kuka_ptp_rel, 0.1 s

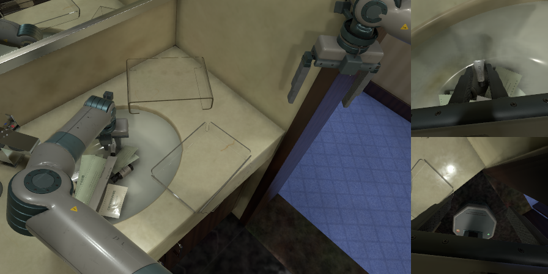R joints 123 8 -97 73 -58 98 -115, 602 23 1069, 0 0 -100, 0 -100 0, 128. L joints 99 60 -123 74 98 -56 20, 680 582 677, 20 3 -98, 14 -99 0, 31. Torso joints 520. Camera 79 358 1614, 58 -8 -81, 1 -99 11

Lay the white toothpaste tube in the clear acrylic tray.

R: PTP_REL {A1 -0.02, A2 -0.03, A3 -0.01, A4 -0.07, A5 -0.01, A6 0.01, A7 -0.04}
L: PTP_REL {A1 -0.09, A2 -0.07, A3 0.03, A4 -0.06, A5 0.01, A6 0.03, A7 0.01}
